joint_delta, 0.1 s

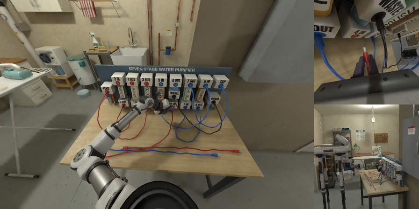R joints -64 69 82 109 -93 -55 -44, 786 -75 92, 37 -71 -61, -6 -67 74, 13. Torso joints 574. Base. Camera 255 4 594, 76 3 -65, 5 -100 0

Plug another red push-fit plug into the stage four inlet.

R512463522466547542485487 B500500500
